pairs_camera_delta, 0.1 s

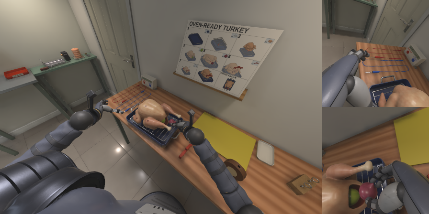R 87 104 673, -70 0 72, 72 -8 69, 29, tips 16 23 124, 24 69 126, 7 66 125, -10 43 56, -22 42 51. L -259 -1 617, 59 -1 81, 76 35 -55, 96, tips 16 37 106, 21 -130 107, 4 -130 108, -12 -131 104, -30 -123 86. Base. Camera 1533, 0 -70 -72

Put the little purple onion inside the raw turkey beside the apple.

R: position x=-3 y=+0 z=+3 rotation rx=+0.1 ry=+0.1 rz=+0.1 grip=-15 thumb thumb_x=+1 thumb_y=+10 thumb_z=-3 index index_x=-1 index_y=-7 index_z=-1 middle middle_x=+0 middle_y=-4 middle_z=-1 ring ring_x=+0 ring_y=+0 ring_z=+0 little little_x=+0 little_y=+0 little_z=+0 | L: position x=+0 y=+0 z=+0 thumb thumb_x=-1 thumb_y=+0 thumb_z=+0 index index_x=+0 index_y=+1 index_z=-1 middle middle_x=+0 middle_y=+0 middle_z=+0 ring ring_x=+0 ring_y=+0 ring_z=+0 little little_x=-1 little_y=-2 little_z=-3 | base forward=+0 left=+0 turn_left=+0.0
